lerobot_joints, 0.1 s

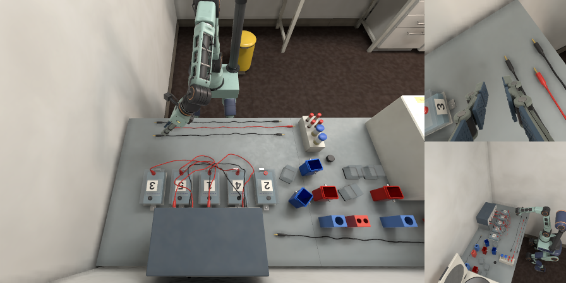R joints 8 9 3 106 -40 66 -64, 454 -207 133, 1 -58 -81, -97 19 -16, 27. Torso joints 136. Base. Camera 887 5 889, -44 0 -90, 0 100 0
{"j1.pos": 8.4, "j2.pos": 9.4, "j3.pos": 2.8, "j4.pos": 106.3, "j5.pos": -40.0, "j6.pos": 65.5, "j7.pos": -64.1, "grip.pos": 20, "t1.pos": 136.4, "forward.pos": 0.0, "left.pos": 0.0, "turn_left.pos": 0.0}

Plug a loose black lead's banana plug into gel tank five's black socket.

{"j1.pos": 7.3, "j2.pos": 9.7, "j3.pos": 2.4, "j4.pos": 115.7, "j5.pos": -49.3, "j6.pos": 61.5, "j7.pos": -63.0, "grip.pos": 20, "t1.pos": 136.4, "forward.pos": 0.1, "left.pos": 0.0, "turn_left.pos": 0.0}
